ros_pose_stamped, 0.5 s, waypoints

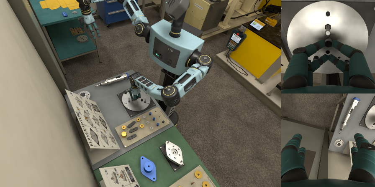R 329 -494 396, 0 0 -100, 0 100 0, 112, tips 19 -66 131, 19 66 131, -19 66 131, -19 -66 131. L 318 -66 39, 0 0 -100, -28 -96 0, 11, tips 19 14 130, 19 -13 130, -19 -6 128, -19 6 127. Base. Camera 845 428 1079, -45 -38 -81, -69 72 5
right_pose: {position: {x: 0.3286, y: -0.4939, z: 0.3962}, orientation: {x: 0.000, y: -1.000, z: -0.001, w: 0.001}}
right_gripper: {position: 0.1117}
right_thumb: {thumb_x: 0.0186, thumb_y: -0.0658, thumb_z: 0.1312}
right_index: {index_x: 0.0186, index_y: 0.0657, index_z: 0.1312}
right_middle: {middle_x: -0.0186, middle_y: 0.0657, middle_z: 0.1312}
right_ring: {ring_x: -0.0186, ring_y: -0.0657, ring_z: 0.1312}
left_pose: {position: {x: 0.3178, y: -0.0661, z: 0.0393}, orientation: {x: 0.990, y: -0.142, z: -0.001, w: 0.000}}
left_gripper: {position: 0.0107}
left_thumb: {thumb_x: 0.0186, thumb_y: 0.0140, thumb_z: 0.1299}
left_index: {index_x: 0.0186, index_y: -0.0129, index_z: 0.1304}
left_middle: {middle_x: -0.0186, middle_y: -0.0057, middle_z: 0.1276}
left_ring: {ring_x: -0.0186, ring_y: 0.0065, ring_z: 0.1275}
base: {forward: 0.0000, left: 0.0000, turn_left: 0.000}

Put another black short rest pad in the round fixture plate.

right_pose: {position: {x: 0.3286, y: -0.4934, z: 0.3963}, orientation: {x: 0.000, y: -1.000, z: 0.000, w: 0.001}}
left_pose: {position: {x: 0.3181, y: -0.0640, z: 0.0297}, orientation: {x: 0.990, y: -0.142, z: 0.000, w: 0.001}}
left_gripper: {position: 0.0000}
left_thumb: {thumb_x: 0.0186, thumb_y: 0.0054, thumb_z: 0.1268}
left_index: {index_x: 0.0186, index_y: 0.0010, index_z: 0.1248}
left_middle: {middle_x: -0.0186, middle_y: 0.0002, middle_z: 0.1249}
left_ring: {ring_x: -0.0186, ring_y: 0.0007, ring_z: 0.1245}
